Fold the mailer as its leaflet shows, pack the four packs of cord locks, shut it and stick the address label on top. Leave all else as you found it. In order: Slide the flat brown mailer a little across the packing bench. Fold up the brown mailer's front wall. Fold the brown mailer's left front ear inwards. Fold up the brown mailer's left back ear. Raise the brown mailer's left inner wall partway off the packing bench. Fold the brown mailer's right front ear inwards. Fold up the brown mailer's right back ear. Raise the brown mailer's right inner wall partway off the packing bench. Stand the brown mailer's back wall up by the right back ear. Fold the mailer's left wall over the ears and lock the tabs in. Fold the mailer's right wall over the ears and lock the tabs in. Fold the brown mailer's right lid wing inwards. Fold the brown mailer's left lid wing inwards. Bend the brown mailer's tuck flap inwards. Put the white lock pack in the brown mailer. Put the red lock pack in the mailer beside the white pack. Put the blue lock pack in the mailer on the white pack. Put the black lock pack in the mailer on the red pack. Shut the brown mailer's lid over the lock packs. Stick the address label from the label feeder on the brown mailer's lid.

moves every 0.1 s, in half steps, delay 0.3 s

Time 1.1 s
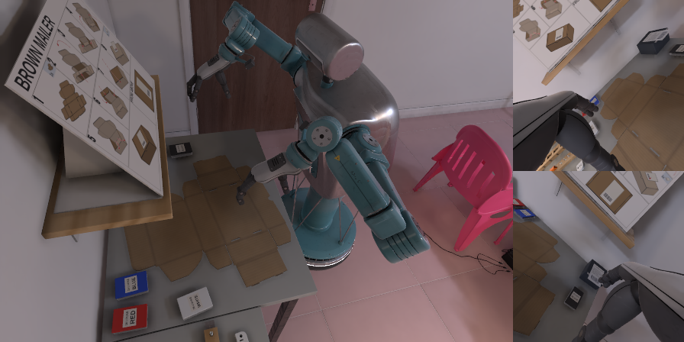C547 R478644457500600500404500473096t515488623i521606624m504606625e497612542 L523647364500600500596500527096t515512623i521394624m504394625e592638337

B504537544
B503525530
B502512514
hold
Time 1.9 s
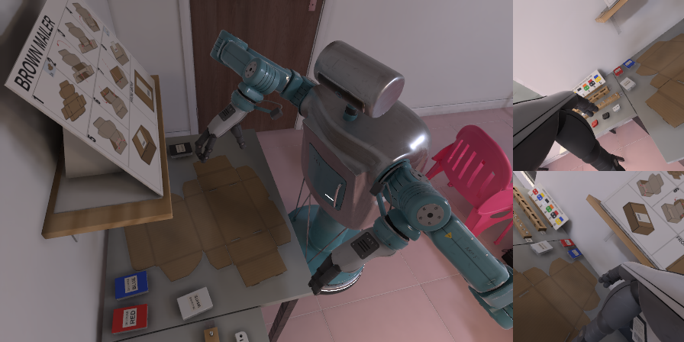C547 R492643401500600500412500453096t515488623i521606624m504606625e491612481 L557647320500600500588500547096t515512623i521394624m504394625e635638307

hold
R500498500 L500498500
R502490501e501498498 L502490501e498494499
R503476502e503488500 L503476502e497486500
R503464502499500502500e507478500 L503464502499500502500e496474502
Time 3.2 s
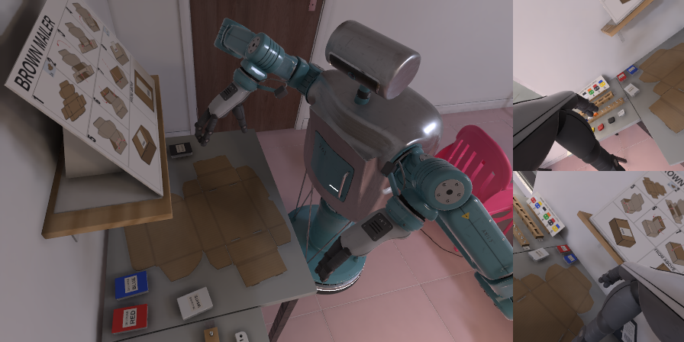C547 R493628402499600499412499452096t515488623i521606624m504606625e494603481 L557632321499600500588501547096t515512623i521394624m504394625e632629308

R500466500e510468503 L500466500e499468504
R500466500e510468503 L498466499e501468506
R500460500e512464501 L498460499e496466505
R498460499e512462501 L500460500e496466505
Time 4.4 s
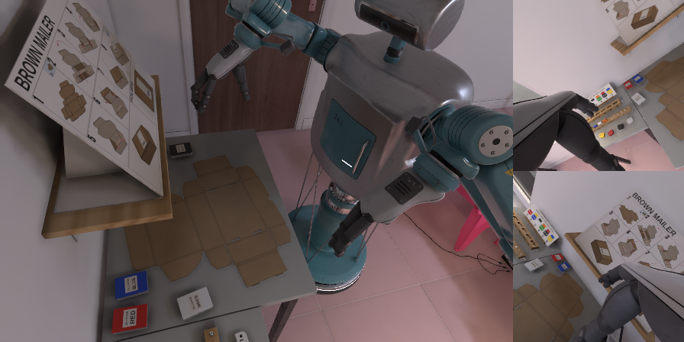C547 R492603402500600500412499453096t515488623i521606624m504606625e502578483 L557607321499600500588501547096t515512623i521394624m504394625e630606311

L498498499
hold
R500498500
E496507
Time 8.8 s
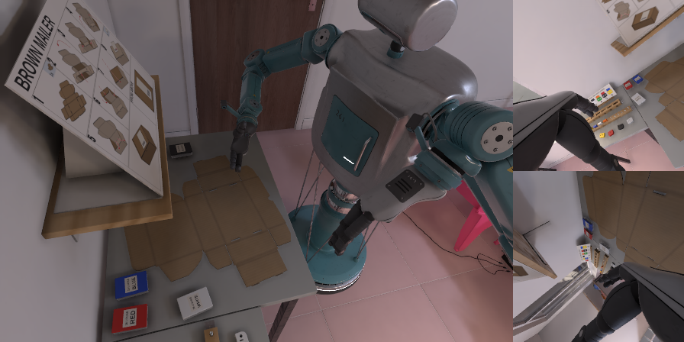C547 R501642406495438422487578439096t515488623i521606624m504606625e520647529 L556606320500600500588500547096t515512623i521394624m504394625e629605311

R484544551500526470500e529500525
R489536543499522478500e524500521
R494526534499516485500e518500515
R496518522502510490500
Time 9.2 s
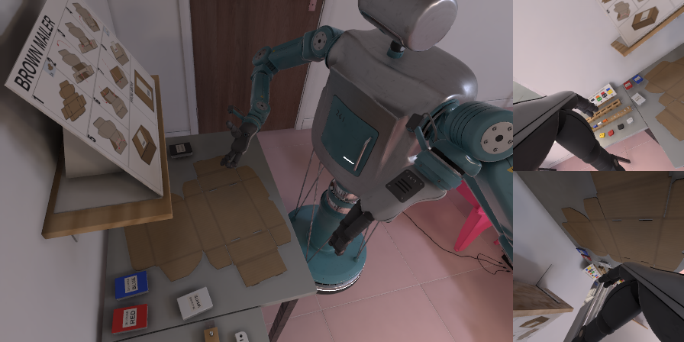C547 R493654420455443431496579439096t515488623i521606624m504606625e527648537 L556606320500600500588500547096t515512623i521394624m504394625e629605311

R497508509 L500500500
R499502502501502498500
hold
hold
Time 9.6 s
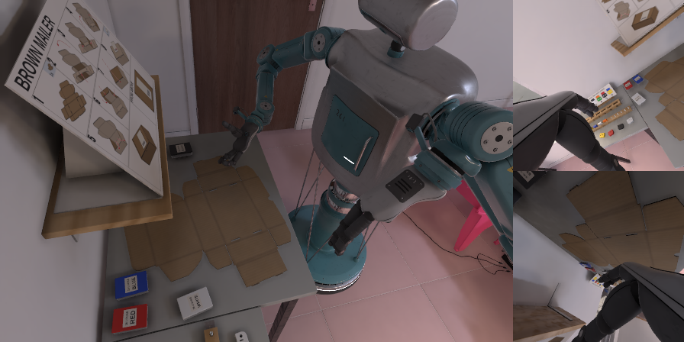C547 R491661428440450437498579439096t515488623i521606624m504606625e531648541 L556606320500600500588500547096t515512623i521394624m504394625e629605311

R500500500
R499502496500504489500t500501500i500499500m500499500 L493516514501502503500t500495501i500505501m500506500
R500508487499512468500 L482546538502506507500t500489501i500511501m500511500
R503512480500518453500t500504501i500497501m500497500 L473568556502510511500t500489501i500512501m500512500
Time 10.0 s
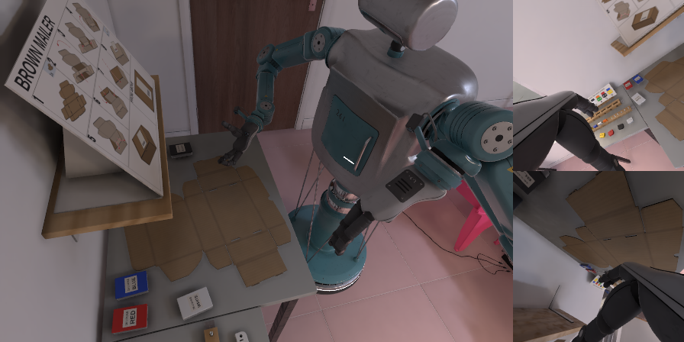C547 R491661429439451437498580440096t515488623i521606624m504606625e531648541 L556606320500600500588500547096t515512623i521394624m504394625e629605311

R502514477501520449500t500501500i500500501m500499500 L471574562504512512500t500488500i500512500m500512500
R502514477500520447500i500499501m500498500 L471574564506512513500t500495500i500502500m500501500
R502514477500518447500m500499500 L471574564506512513500t500482500i500510500m500506500
R500512477502518448500t500501501i500498501m500498500 L473574563504512512500t500497500i500503500
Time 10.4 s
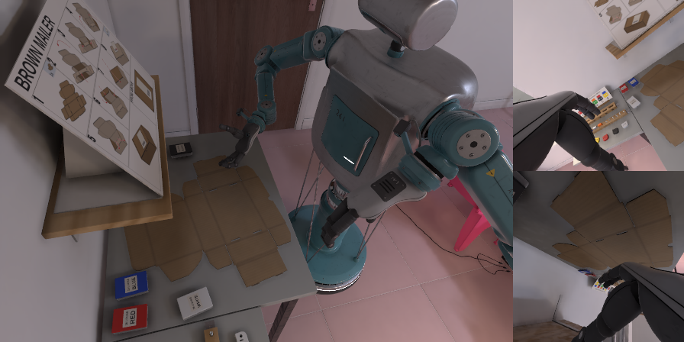C547 R490663426426464443509579439096t515490623i521604625m504605625e528648538 L553614327496600501590503544083t515502624i521405626m504404625e631608311

R500512477502520448500i500499500 L471574562505512510500t500487500i500508500m500506500
R500512477500520447500t500502501i500498500m500498500 L471574562505512510500t500505500i500499500m500502500
R497512478500520447500 L471574562504512512500i500498500
R495512479500520447500t500502500m500499500 L471572564506512513500
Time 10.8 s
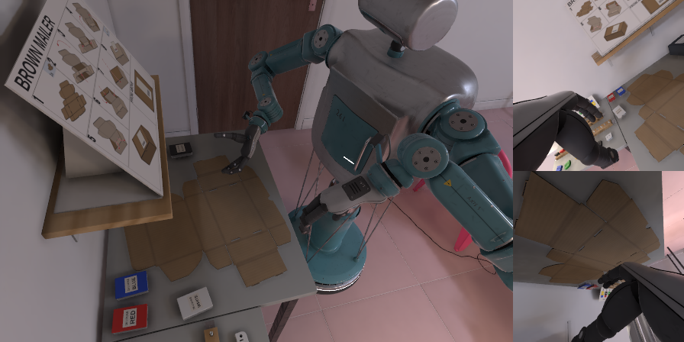C547 R490667422411496454529571436096t515490623i521603625m504603625e522650528 L547630341487599505593510536061t515489625i521415626m504412625e632615312

R495512477500518447500t500508502i500502500m500498501 L471572564506512513500e480550514
R495512477499518449500t500501500i500505499m500498500 L471574562504510512500e481552517
R493514478501520449500t500500499i500502499 L471574562504510512500
R493514478502520448500t500499499i500500499m500498500 L478572562506512513500
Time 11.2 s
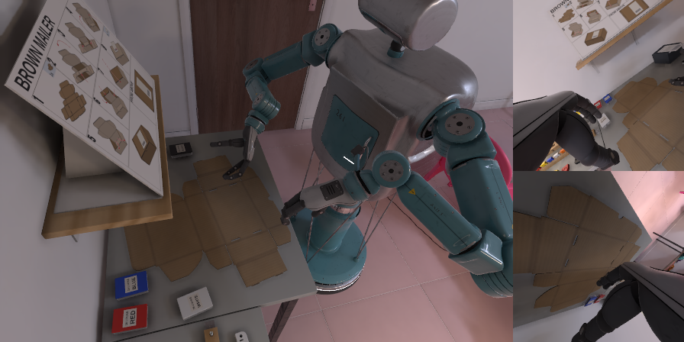C547 R490671418411531468545557431092t515493624i521597627m504601625e517652518 L540646355480597510594517528064t515492625i521414626m504414625e629625314

R493512478500520447500i500500499 L490570564505516515500
R493512478499520449500t500501500m500498500 L507564568506518519500
R493514478499518449500 L527558572508520524500
R491514478499518449500t499502500m500498500 L541554574508522524500
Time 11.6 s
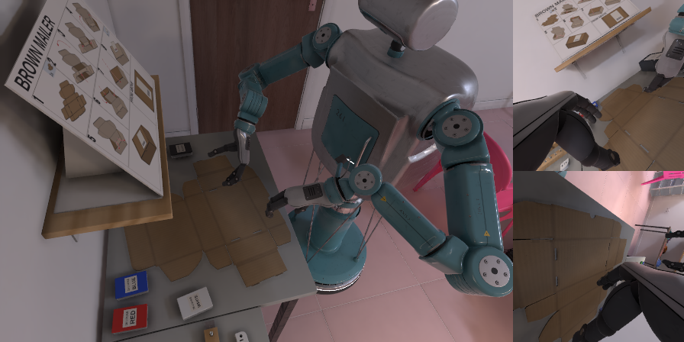C547 R489675414425563480553539424088t516495624i521597627m504599625e514651508 L534661368472595515595524521065t515493625i521413626m504414625e625637319

R491516478500520447500 L544554573508524524500
R490518480501520449500t500507501i500504499m500498500 L541554574510524525500
R490522481502518454500t501521501i500495501m500493500 L539554569508524524500
R493532483501514462500t500500499i500504498m500499500 L537556558506520519500
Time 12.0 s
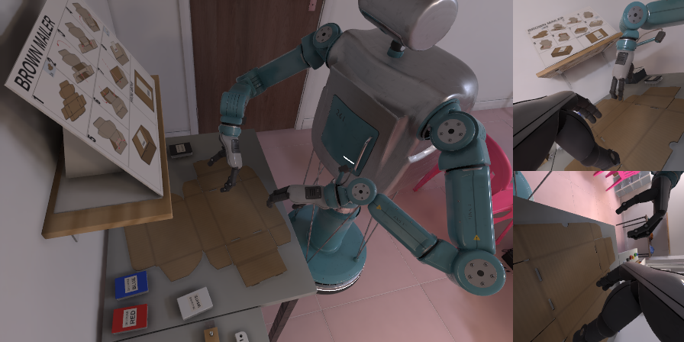C547 R488679409452587489552518417085t515496624i521595627m504597625e512651499 L538674384461589525592538509065t515493625i521413626m504414625e634648325

R497544484499510474500t500494499 L530558541504512512500
R501556485498506487500 L525558526502506505500e535526538
R502566488499502496500 L522558516501502503500e530522534
R503556491 L516546508e524516528
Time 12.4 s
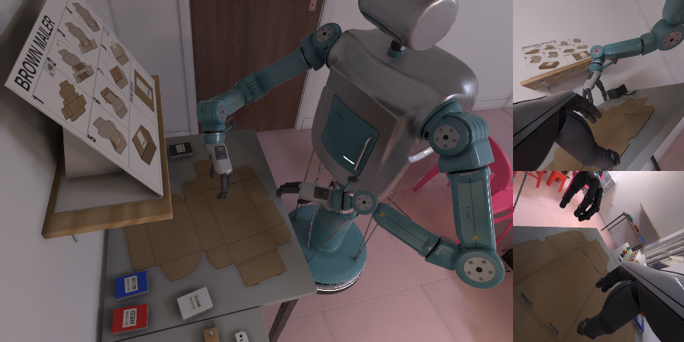C547 R488684405483598494544502410068t516509625i521592628m504592626e512651491 L546685399452580537585553497065t515493625i521413626m504414625e646656334

R503528497t500499500 L508524503e514506516
Rt500513501i500501500m500496500 Le503500503
Rt500499500i501507498m500500499
R500502500i501504498m500501500
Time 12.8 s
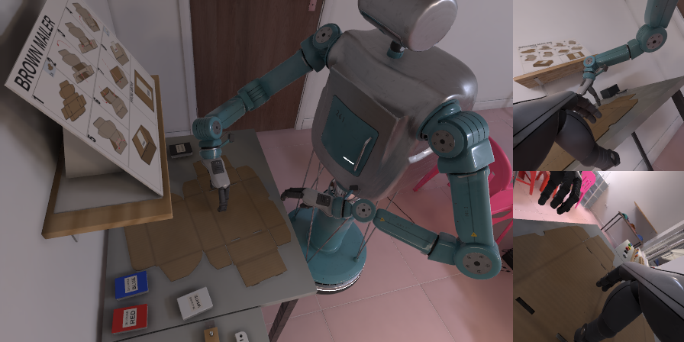C547 R488696403490599494542499409081t515499625i521595627m504595626e514655488 L551697403451578539583555496065t515493625i521413626m504414625e653661341

Ri500503498
hold
Rt500499500i500504498 L498498499
hold
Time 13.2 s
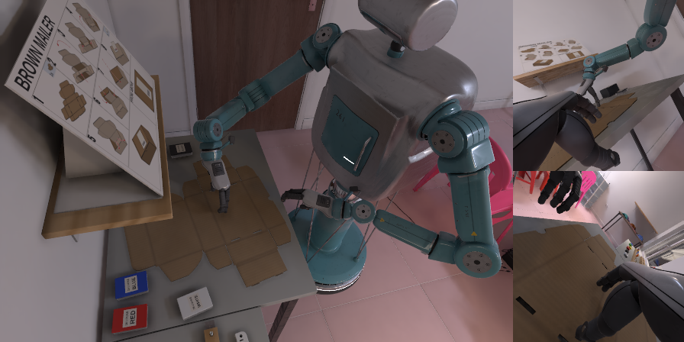C547 R489697403489599494542499409080t515501625i521597627m504594625e515655488 L551698403451578539583555496065t515493625i521413626m504414625e653661342

Rt500505501m500498500
Rt501521501i500495501m500493500
Rt502537497i500484502m500488499
Rt502538494i500480501m500487499
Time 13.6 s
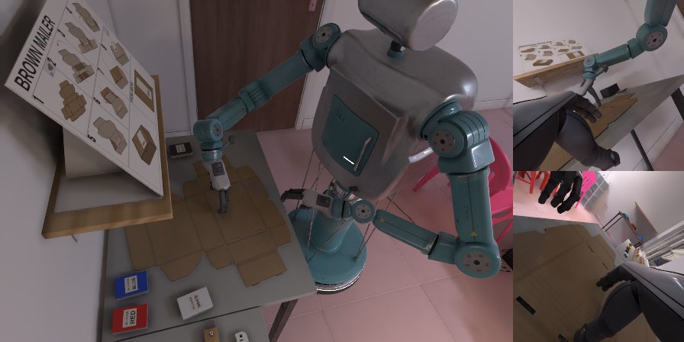C547 R489697402489599494542499409082t515498625i521595627m504595625e515655488 L551697403451578539583555496065t515493625i521413626m504414625e653661342

R500506500t499480499i501512497m500507500
R500512500i501521496
R500514500t499473501i500514496m500509500
R500514500t500495499i500502497m500497500
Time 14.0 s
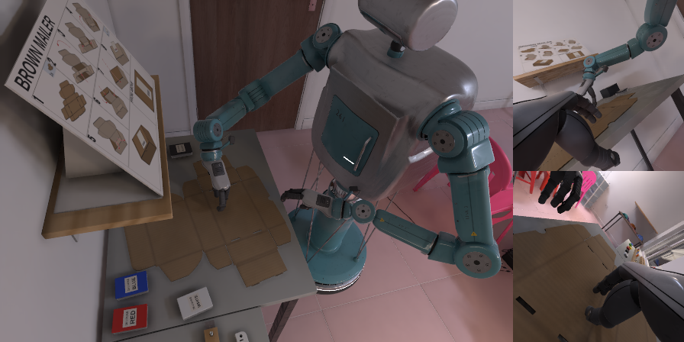C547 R489697402489599494542499409029t517535622i520575629m504583625e515655488 L551697403451578539583555496065t515493625i521413626m504414625e653661342

R500514500t500496499i500503498m500501500
R500514500i500504499
R505516504t500495500
R512520509t500495500
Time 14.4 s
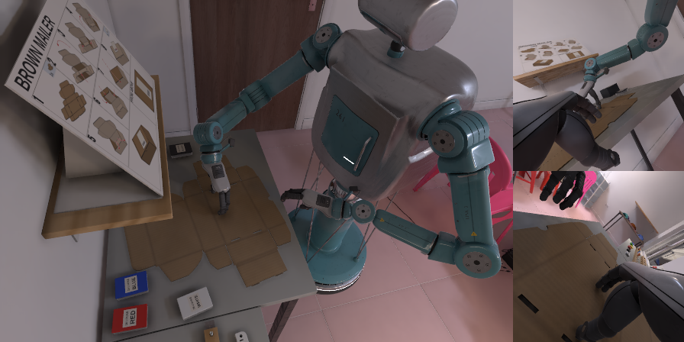C547 R489700402489599494542499409072t515504625i521591626m504591625e515656488 L551697403451578539583555496065t515493625i521413626m504414625e653661342

R524522517 L499500502
R538524524t503496500
R549524530501500496500t506497500i502499500
R551524529t508499500
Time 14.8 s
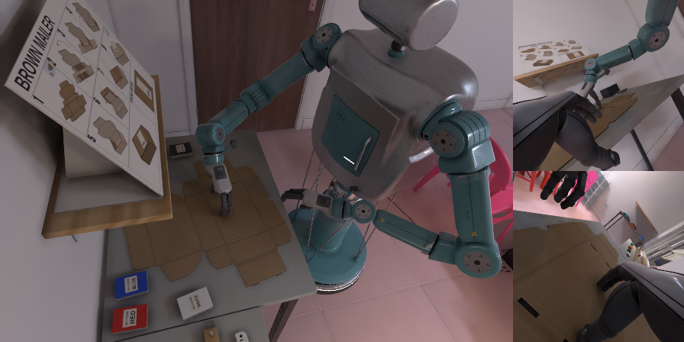C547 R490701402488599493542499409080t511500624i520595625m504594625e516656488 L551697403451578539583555496065t515493625i521413626m504414625e653661342

R549524528t505505501i503495501m500498500
R546524525t504509502i502493502m500497501
R533526520
R517526512m501497500
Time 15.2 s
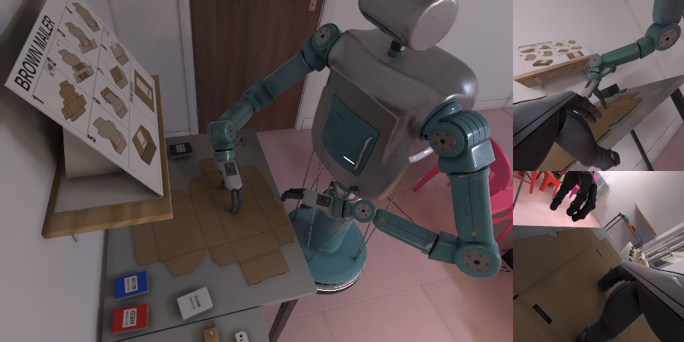C547 R499701407488599491542497409087t511495623i519598625m504595625e519660495 L551697403451578539583555496065t515493625i521413626m504414625e653661342

Ri502493501
hold
hold
hold
hold
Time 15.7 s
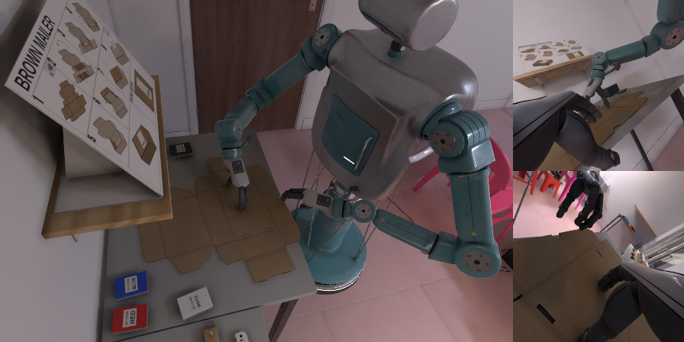C547 R503701409488599491541496409084t508497624i519598625m504593625e521661499 L551697403451578539583555496065t515493625i521413626m504414625e653661342

hold
R511526510
R522524516507496498500
R531524520507492498500
R532524522505492498500
R525526520505494498500
R516526514
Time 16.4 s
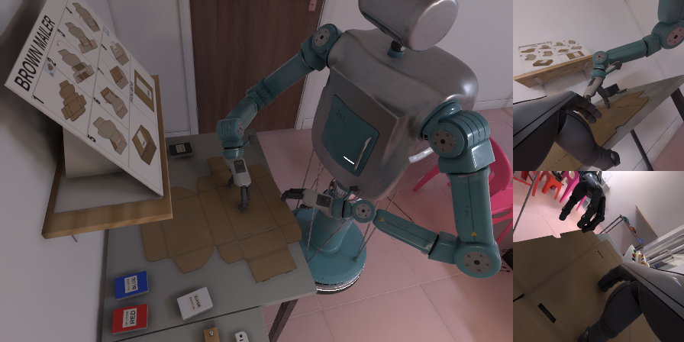C547 R505701410489599491543497410083t508498624i518598625m504593625e522662500 L551697403451578539583555496065t515493625i521413626m504414625e653661342

hold
hold
R502512505508500496500 L496522494500502500500
R494500500508504496500 L491540488500504500500
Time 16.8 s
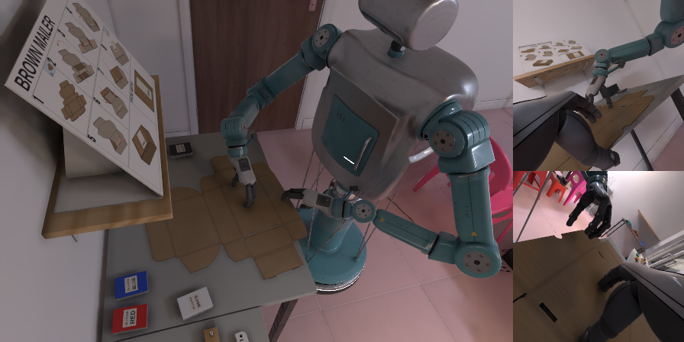C547 R508701412489599490545497411083t507498624i518598625m504593625e523662503 L551697403451578539583555496065t515493625i521413626m504414625e653661342

R476502489507508498500 L482534485
R466508483507510498500 L472516484500502500500
R474520489504508499500 L467502484
R487532495 L469492485501500498500t500498500i500501500m500502500
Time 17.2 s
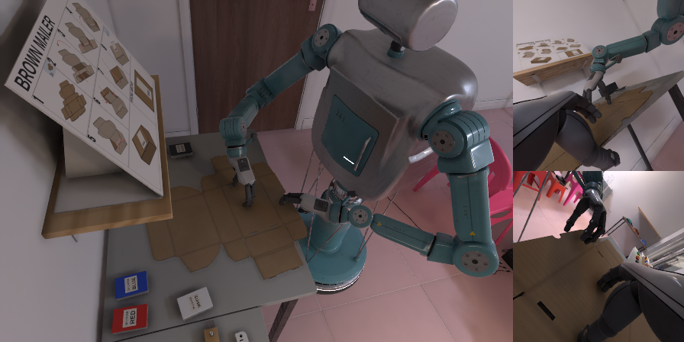C547 R507701411490599493544498410079t512500625i521595625m504592625e522662502 L550703402451578540583555494065t515493625i521413626m504414625e653662343

R495532502504502501500t500503500i499497500m500501500 L480474491502496494500t500496500i500502500
Rt501502500i499498500 L490458492501494492500t501485499i500509499m500505499
Rt501501500i499499500 L489454490502490488500t500501500i500503500m500504500
Rt501500500m500501500 L479456486504488484500t500498500m500501500
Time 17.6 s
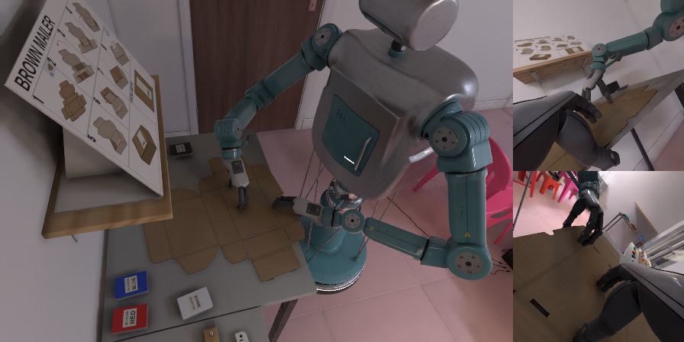C547 R503701409491599493540498408078t514500625i522595625m504592625e521661498 L544702399452578540584555494063t515493625i521414626m504415625e647662341

R498530506t501499500i500499501 L472464484506484479500t501486499i500506500m500504500
Rm500501500 L469472480507480475500t501474497i500512499m500506499
Ri501499501 L467480480508478473500t502464493i499519497m500509498
Rt500498500 L464486481508480471500t503469493i499515497m500507498
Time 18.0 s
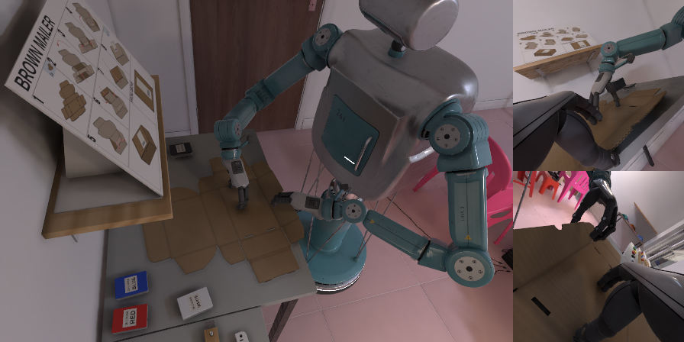C547 R503701409491599493540498408079t515500625i521595625m504593625e521661498 L541693396457581539589546502061t515494625i521418626m504418625e641658334

L461490479508480471500
L457496478508480473500t501489497i500502500e439496497
Ri501500500m500501500 L453502477506482477500t501495498i500498500m500499500e442494501
Ri501499500 L449510475505486481500t500499500i500496501m500498501e448496503
